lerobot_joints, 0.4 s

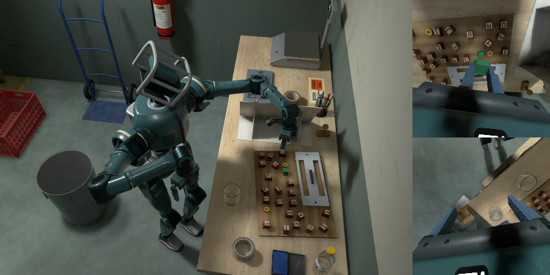R joints 131 53 -104 116 -59 97 -118, 360 -210 346, 0 0 -100, 0 100 0, 110. L joints 90 49 -74 83 88 -106 53, 520 305 251, 0 0 -100, -33 95 0, 25. Torso joints 499. Base. Camera 926 -742 1560, -42 49 -76, 78 62 -3
{"right_j1.pos": 131.4, "right_j2.pos": 52.6, "right_j3.pos": -103.5, "right_j4.pos": 115.6, "right_j5.pos": -59.2, "right_j6.pos": 97.4, "right_j7.pos": -118.0, "right_grip.pos": 100, "left_j1.pos": 89.6, "left_j2.pos": 49.0, "left_j3.pos": -73.6, "left_j4.pos": 83.3, "left_j5.pos": 87.8, "left_j6.pos": -105.7, "left_j7.pos": 53.0, "left_grip.pos": 23, "t1.pos": 498.9, "forward.pos": 0.0, "left.pos": 0.0, "turn_left.pos": 0.0}

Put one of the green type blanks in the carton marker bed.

{"right_j1.pos": 131.4, "right_j2.pos": 53.1, "right_j3.pos": -103.6, "right_j4.pos": 115.6, "right_j5.pos": -59.4, "right_j6.pos": 97.5, "right_j7.pos": -118.4, "right_grip.pos": 100, "left_j1.pos": 89.8, "left_j2.pos": 48.5, "left_j3.pos": -73.6, "left_j4.pos": 83.1, "left_j5.pos": 87.8, "left_j6.pos": -105.9, "left_j7.pos": 53.3, "left_grip.pos": 0, "t1.pos": 498.9, "forward.pos": -27.1, "left.pos": 42.1, "turn_left.pos": 8.3}
